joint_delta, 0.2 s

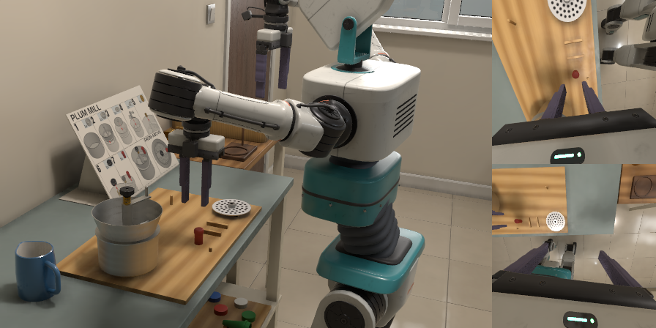R joints 134 38 -97 109 129 -98 72, 345 -140 356, 0 0 -100, 0 -100 0, 128. L joints 116 50 -118 124 -80 76 -12, 368 206 138, 0 1 -100, -99 -16 0, 41. Torso joints 380. Base. Camera -384 1357 738, 44 -83 -34, -87 -49 5

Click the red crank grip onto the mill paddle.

R500500500500501500500500 L458477469509443446673500 B500500500
